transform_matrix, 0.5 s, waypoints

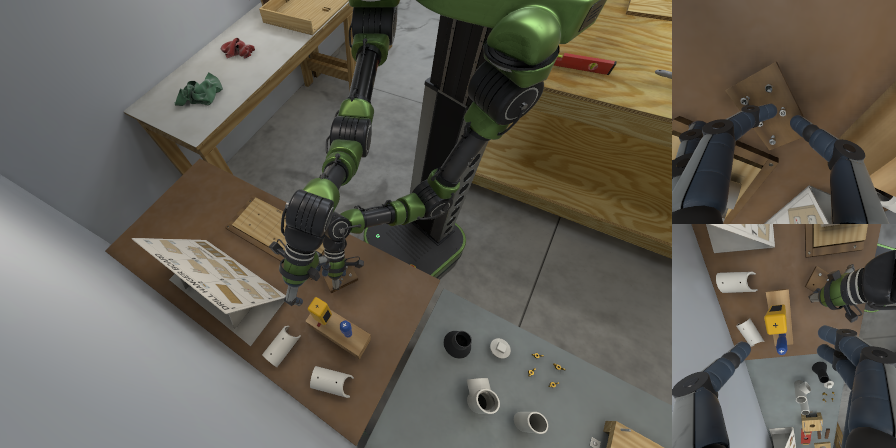R 692 223 1184, 0 0 -100, -95 -30 0, 74, tips 0 -46 145, 12 45 147, -12 45 147. L 582 152 901, 0 0 -100, 72 69 0, 51, tips 0 16 146, 12 -16 147, -12 -89 139. Base. Camera 744 519 1907, -24 -46 -86, -78 62 -11
right matrix: 0.304 -0.953 -0.001 0.692 -0.953 -0.304 0.004 0.223 -0.004 0.000 -1.000 1.184; gripper: 0.074; thumb: 0.000 -0.046 0.145; index: 0.012 0.045 0.147; middle: -0.012 0.045 0.147
left matrix: -0.691 0.722 -0.004 0.582 0.722 0.691 -0.002 0.152 0.002 -0.004 -1.000 0.901; gripper: 0.051; thumb: 0.000 0.016 0.146; index: 0.012 -0.016 0.147; middle: -0.012 -0.089 0.139
base: 0.000 0.000 0.000

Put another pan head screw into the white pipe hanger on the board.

right matrix: 0.304 -0.953 0.001 0.692 -0.953 -0.304 0.004 0.223 -0.003 -0.002 -1.000 1.184; gripper: 0.075
left matrix: -0.692 0.722 -0.004 0.581 0.722 0.692 -0.002 0.152 0.001 -0.004 -1.000 0.891; thumb: 0.000 0.016 0.145
